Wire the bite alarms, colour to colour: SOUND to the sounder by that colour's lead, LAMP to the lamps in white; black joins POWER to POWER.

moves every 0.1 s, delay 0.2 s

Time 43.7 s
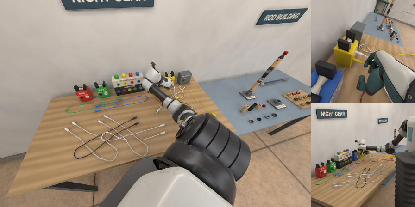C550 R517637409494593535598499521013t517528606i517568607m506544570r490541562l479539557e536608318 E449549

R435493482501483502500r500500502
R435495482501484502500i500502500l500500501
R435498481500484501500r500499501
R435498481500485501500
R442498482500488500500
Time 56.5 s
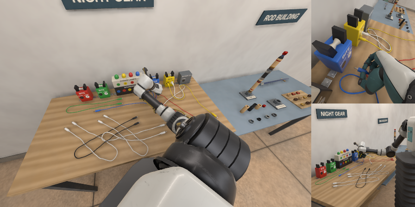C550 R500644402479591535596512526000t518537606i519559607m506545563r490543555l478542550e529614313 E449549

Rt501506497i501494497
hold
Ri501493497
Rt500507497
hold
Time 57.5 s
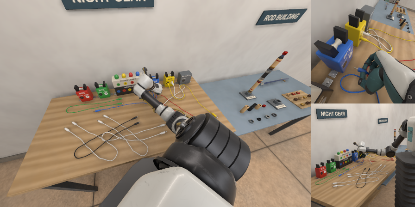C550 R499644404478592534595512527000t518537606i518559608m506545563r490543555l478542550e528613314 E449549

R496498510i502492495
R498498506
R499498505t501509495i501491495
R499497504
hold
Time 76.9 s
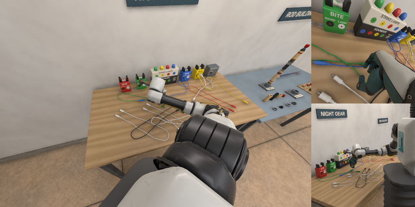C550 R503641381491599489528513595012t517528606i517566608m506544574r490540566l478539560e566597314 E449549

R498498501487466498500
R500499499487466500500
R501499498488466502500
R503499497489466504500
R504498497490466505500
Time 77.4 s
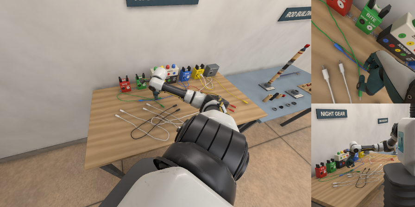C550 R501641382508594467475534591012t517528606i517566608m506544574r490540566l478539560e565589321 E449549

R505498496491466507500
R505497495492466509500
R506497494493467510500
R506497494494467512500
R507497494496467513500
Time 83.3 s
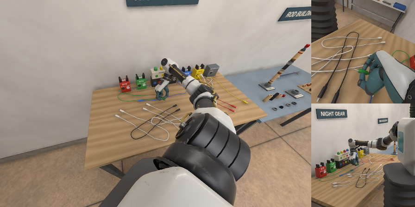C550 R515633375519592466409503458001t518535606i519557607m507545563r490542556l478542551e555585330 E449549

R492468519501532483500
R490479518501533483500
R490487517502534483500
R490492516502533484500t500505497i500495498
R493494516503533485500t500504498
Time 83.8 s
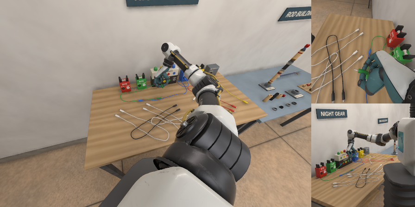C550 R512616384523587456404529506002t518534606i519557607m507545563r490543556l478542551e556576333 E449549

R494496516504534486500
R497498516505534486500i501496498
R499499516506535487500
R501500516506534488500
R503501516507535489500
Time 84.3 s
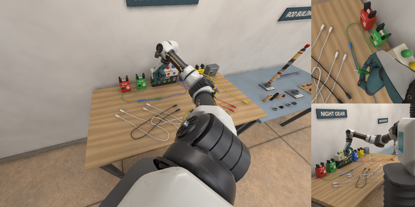C550 R509614392517584449432548555002t518534606i519557608m507545563r490543556l478542551e553578334 E449549

R504501515507535490500t501505497i501495498
R507502514508535491500t500504497i500496498
R509503513509535492500
R512504513509535492500
R513504512510535493500
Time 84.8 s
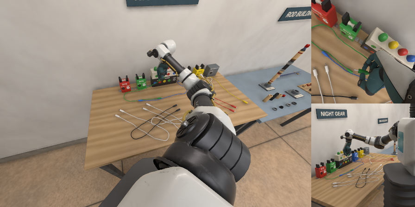C550 R511616401503588453482547586002t518534606i518557608m507545563r490543556l478542551e551581333 E449549

R514504511511535494500
R516504510512534495500
R518504510513534496500
R519504509514534497500
R520504509515534498500
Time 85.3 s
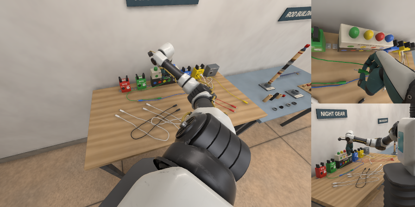C550 R517619408490595471538531587002t518535606i518557608m507545563r490543556l478542551e553584331 E449549

R521506507516534499500
R523509507517534500500
R523514506518533502500t500504498
R523522506518533504500
R521532506516529507500
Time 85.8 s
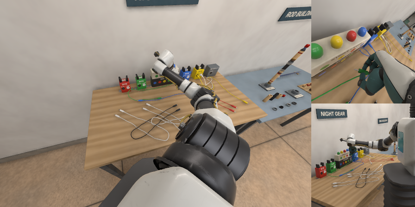C550 R527623413484599504580510559002t518535606i518557608m507545563r490543556l478542551e556587328 E449549

R516542509514521509500
R511543510511513508500
R506534508507505506500i501495498
R502520504t500506497i501494497
R501508501t501507496i502493496
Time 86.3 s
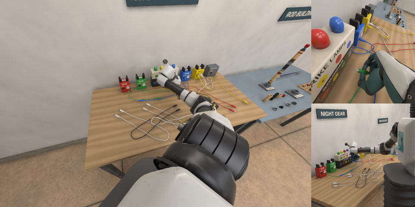C550 R535640419480592532595511528002t518535606i518557608m507545563r490543556l478542551e556595323 E449549

Rt500504498i501495498
hold
hold
R498498503501503500500
R497498506502505501500
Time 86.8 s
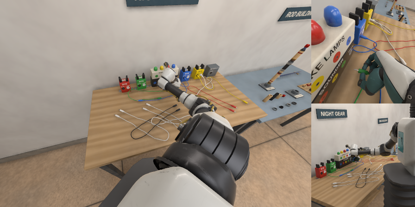C550 R535644420478592534595512528002t518535606i519557608m507545563r490543556l478542551e555597322 E449549

R495498510502508501500
R495498512502509501500
R494498513501507500500
R495498512
R497498509
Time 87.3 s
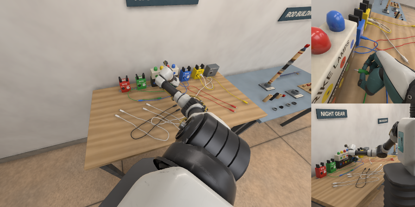C550 R534644425481590538597513519002t518535606i519557608m507545563r490543556l478542551e546599323 E449549

R498498506
R498498505
R498498505
R498498503
hold
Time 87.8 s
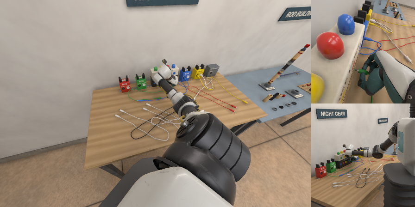C550 R533644429482591538598512517002t518535606i519557608m507545563r490543556l478542551e537599326 E449549

Rt501505498i501494497
Rt501506497i501493496
Rt502507497i502492496
Rt502508496i502491495
R499497500500500500500t502515492i503485491m500500501r500499501l500500501
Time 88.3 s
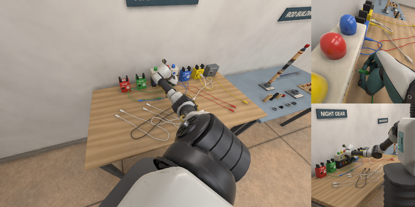C550 R532644430482590538598512517001t517535605i518557608m507545563r490543556l478542551e535598327 E449549

R499497501498500500500t503521486i504480485
R499497503497501499500t503522486
R498497505498503499500t504523486i505479485r500501499
R497497506499505499500t504523485m500500499l501500499
R496496506499505500500
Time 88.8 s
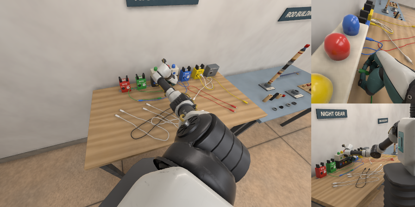C550 R532644431482592536598512516000t517535605i519556607m507545563r490542557l478542552e533597328 E449549

R496496507499504500500
R496497509
R496497508
hold
R497497504501500500500
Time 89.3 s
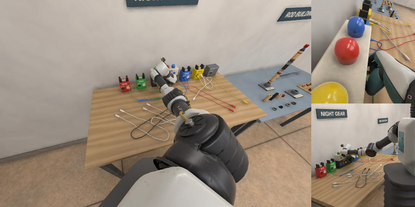C550 R531644433485593535599512510000t514536605i519557608m507545562r490543556l478542551e523593333 E449549

hold
hold
hold
hold
hold
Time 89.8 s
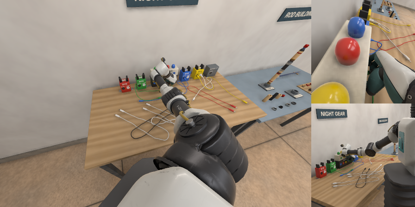C550 R531644434486592535599512509000t514536605i519557608m507545562r490543556l478542551e522592334 E449549

hold
R498497502t505517490i504482489
R499498500t501506497i501493497
R500498499500500500500t500499500i500501500
R499497499t500497500i500503500
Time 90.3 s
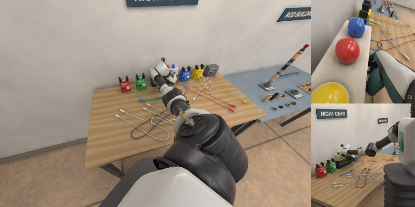C550 R531644434486592536599512510000t514536605i519556608m507545562r490543556l478542551e522592334 E449549

R498493497500500500500t500495500i499505500
R497488492501499500500t502491501i499508500m500499505r500498504l500498504
R494484482501497500500t503495501i499508499m500499506l500499503
R491484472500494499500i500504500m500500507r500498507l500498506
R485486466499487498500t502501500i500499500m500500506r500500504l500499503
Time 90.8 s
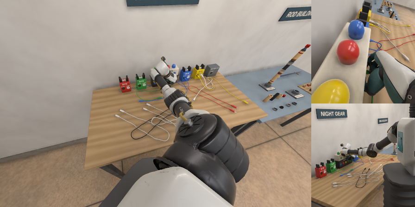C550 R531642431485592536599512510011t515528606i518564608m507544565r490542558l478541553e526594331 E449549

R478489464498480497500i500498500m500500505r500500504l500500503
R471490465499473498500i500499500l500500502
R465490469501467498500r500500502
R462491471502463499500m499500501
R460495472501462498500r500499501l501500501
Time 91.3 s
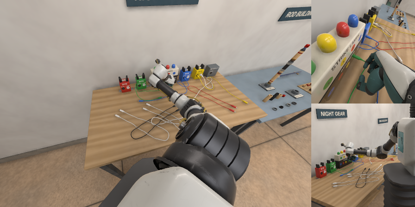C550 R521636417479593531592508538011t517528606i517565608m507544573r490541564l478540558e545601323 E449549

R460499471501461498500m500500501
R460502471501461498500r500499501
R460504469502461499500
R459505466503461499500
R459507464503463500500
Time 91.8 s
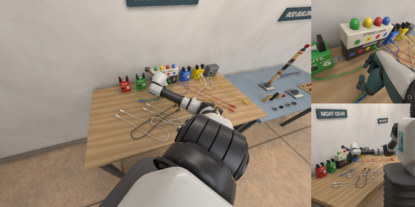C550 R502636403468593516553504585011t517529606i518566608m506544574r490540566l479540559e561598317 E449549

R459510463503466502500
R464512468502474503500
R473513476501484503500
R483509486501493502500
R492505493
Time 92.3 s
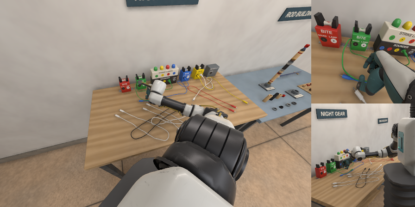C550 R484641387462592501503500600011t517529606i518566608m506544574r490540566l479540559e565601311 E449549

R497501498500499500500
hold
hold
R497499494
R494499489
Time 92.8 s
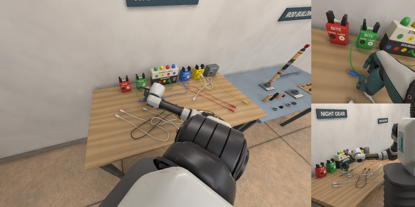C550 R481643384461592500499500600011t517529606i518566608m506544574r490540566l479540559e563606308 E449549

R492501484500499500500
R491502484
R490504485500498500500
R489506486500498500500
R490510490
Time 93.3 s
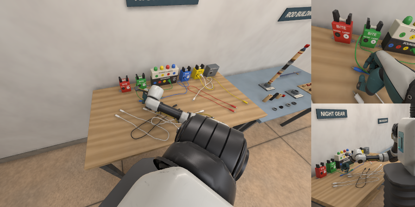C550 R478644379461592499498500600011t517529606i518566608m506544574r490540566l479540559e561609305 E449549

R491513495
R494512502
R496508507
R498503513
R499500516
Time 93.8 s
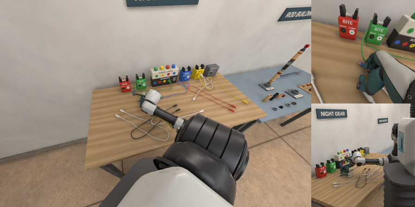C550 R474649377461592499496500600011t517529606i518566608m506544574r490540566l479540559e555616299 E449549

R500501517
R500503514
R500507508
R501509503
R501507500
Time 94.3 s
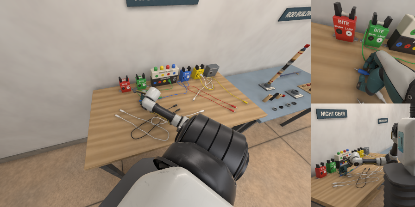C550 R474651384461592498496500600011t517529606i518566608m506544574r490540566l479540559e551615302 E449549

hold
hold
Rt500505500i500495500
hold
Ri500495500
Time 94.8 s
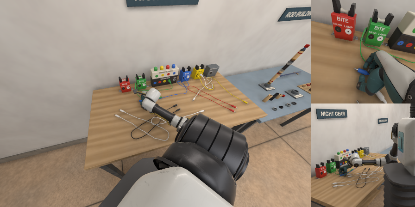C550 R474654384461592499496500600011t517529606i518565608m506544574r490540566l479540559e551616302 E449549

Ri501495500
Ri501495500
Rt500501501i501495500
Rt500503500i500499499
Rt501503498i501495497m500500499r500500499
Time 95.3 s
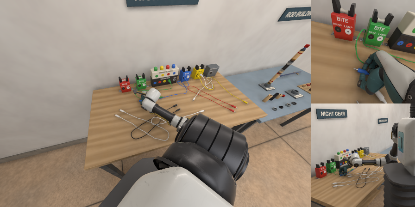C550 R474654384461592499496500600003t517534606i519559608m506544574r490540566l479540559e551616302 E449549

Rt501507496i501491495m500500497r500500497l500500498
Rt501511494i502488494
Rm500500497r500500497l501500497
Rm500500497r500500497
Ri502489494m500500497l501500498
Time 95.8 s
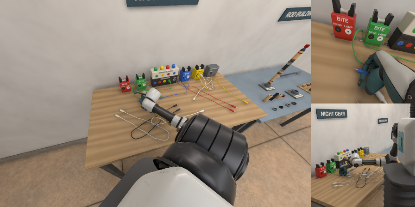C550 R474654384461592499496500600000t517535606i519556607m507544572r491540563l479540557e551616302 E449549

Rm500500497r500500497l500500498
Rm500500497l500500498
Ri500489495m500500497r499500497l500500498
Rt501511494i500488494m500500497r499501498l500501498
Rm500500497
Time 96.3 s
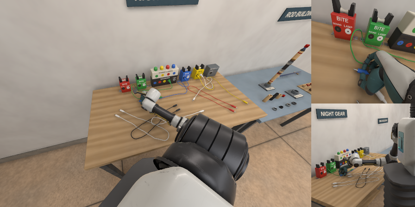C550 R474654384461592499496500600000t517535606i520556608m507544567r491540559l479540554e551616302 E449549

Rt502512494i501488493m500501498r500501499l500501499
Rt502511494i496491494m500501498r500501499l500501499
Rt503512494i496490494r500501499
Ri499489494r500501499l500501499
Rr500502499
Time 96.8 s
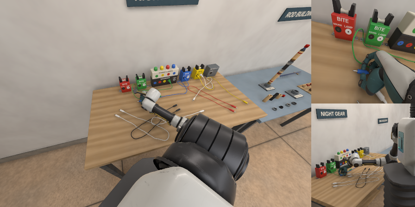C550 R474654384461592499496500600000t516535606i521555608m507545563r490541557l478541552e551616302 E449549

hold
hold
hold
R507493502
R515484505500502500500
R528474513500506499500t502511494i501490494
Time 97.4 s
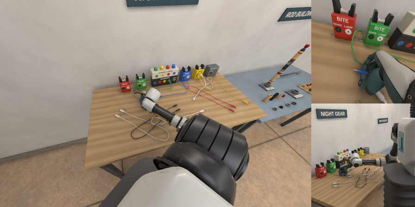C550 R474654384461592499496500600000t516535606i520555608m507545562r490543556l478542551e551616302 E449549

R539469519499511498500t501507497i500493497
R548470526498517496500t501506497i500494497
R552475530497523495500i501494497
R553482532496529496500
R552487532497533498500
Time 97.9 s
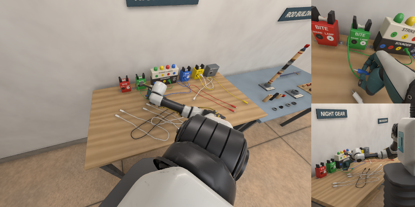C550 R489644391463593502509501600001t517534607i519556608m507545562r490543556l478542551e565601311 E449549

R550490530498535499500t502507497
R548492528499535500500t502508496i502492495
R545493524500535502500t502510496i502491495
R541495521501535503500t502511495i502490494
R533497517502535504500t502512494i502489494
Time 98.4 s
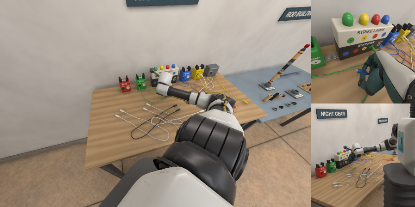C550 R514638407470594515558505581001t517534607i519556608m507545562r490543556l478542551e570587319 E449549

R520501513502534504500t501510495i501490495
R492509505501529505500t501512494i501489494
R465515498501523504500t502513493i502488493
R447515491500514503500
R446512488
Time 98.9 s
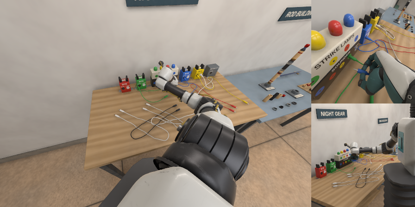C550 R526638416477592532592509539000t517535607i519555608m507545562r490543556l478542551e557596321 E449549

R459506489t502511494i502490494
R473504492t501507496i501493496
R487501495t501506497i501494497
hold
hold
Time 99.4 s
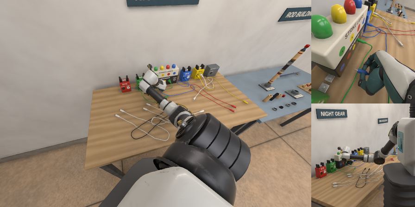C550 R507644412479591534595512527001t517535607i519555608m507545562r490543556l478542551e531609318 E449549

hold
R499497504498503500500
R498497510496506499500
R495497515496506499500
R494498516497504499500
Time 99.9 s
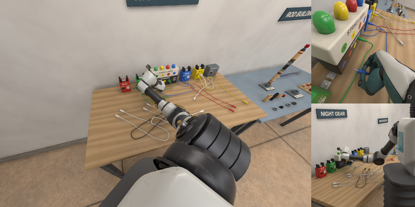C550 R505644412479592534596512527001t517534607i519555609m507545562r490543556l478542551e529609318 E449549

R496497513
R497497508500501500500
R499497505
R499497504
R499498503
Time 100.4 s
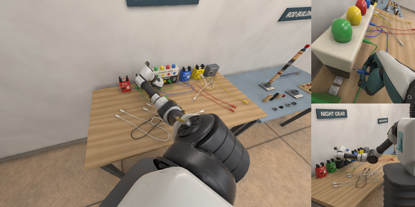C550 R503644419482593531597512520001t517534607i519555609m507545562r490543556l478542551e518604323 E449549

hold
Rt502507497
Rt502508496i502492495
Rt502510496i502491495
R500498500500501500500t503515492i503486491m500500501
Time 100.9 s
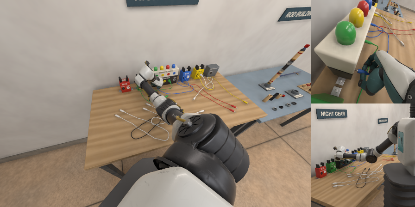C550 R503644420482593531597512520001t516534606i519556609m507545562r490543556l478542551e516603324 E449549

R499497501t504522487i504480486r500500501l501499501
R498497503500503500500t505524484i505478483
R497497505499504500500r499500500
R497498506499505500500l500500499
R497497506499506500500
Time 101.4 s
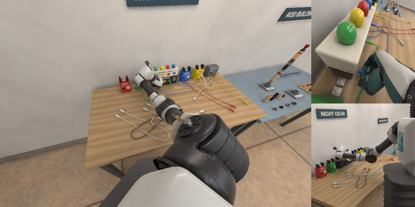C550 R503644421482593531598512518000t516535606i519555608m507545563r490543557l479541552e515602325 E449549

R496497507499505500500
R496496509
R496497508
hold
hold
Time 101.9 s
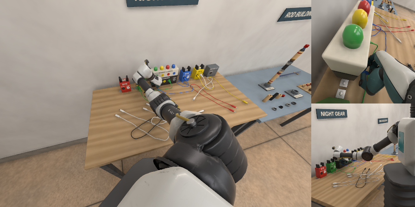C550 R502644423485594530599512510000t515536606i519556608m507545563r489543556l478541551e507596329 E449549

hold
R499497502t504513493i503487492
R500498499500500500500t500499500i500499500
Rt500498500i500502500
R500498498t500496500i499504500
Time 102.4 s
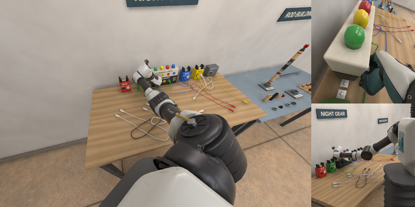C550 R502644424485594530599512510000t514536606i519556608m507545563r489543556l478541551e507595329 E449549

R504493496t501491500i499509499m500499503r500499502l500499501
R511486490500501500500t502492501i499509499m500499506r500499504l501497503
R528480481501505499500t503497500i500506499m500500506l501498505
R545480472501509497500t502501500i500501500m500500506r500499506
R560483471502513496500m500500505
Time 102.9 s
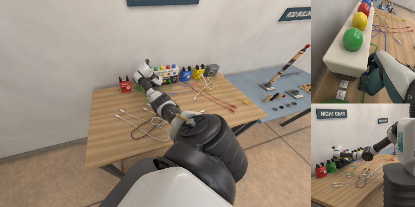C550 R504642422485594530599512510013t515527606i517565608m507544566r490542558l478540552e511598327 E449549

R566488477504516496500t501499500i500501500r500499504l500500502
R570496481504518496500
R571503482503519495500m500500501r500500502l500500502
R567506482502518495500l501500502
R560505483502516495500
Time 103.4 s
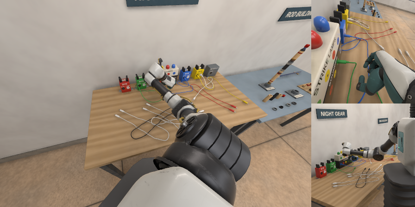C550 R530636412497593537599507489014t517527606i518567607m507544573r490540565l478539557e539602324 E449549

R545502485500511496500
R530499488499507497500l500500501
R514498492
hold
hold
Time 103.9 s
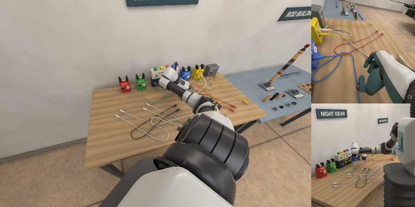C550 R555639405512592538595501468015t517526606i518568607m507544574r490540566l479539559e559593322 E449549

hold
hold
hold
B500501500
B504507500
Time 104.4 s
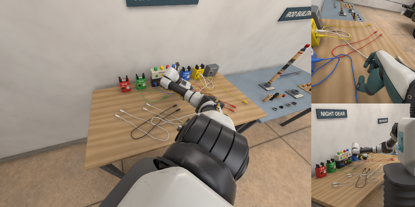C550 R557639404513592537594500467015t517526606i518568607m507544574r490540566l478539560e561592322 E449549

B511519499
B519533499
B525543498
B530550498
B530552498
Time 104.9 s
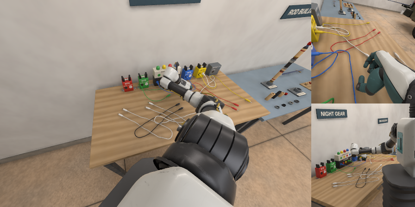C550 R555639403513592537594500467015t517526606i518568607m507544574r490540566l478539560e561592321 E449549

B528549498
B524541498
B517528499
B509515500
hold
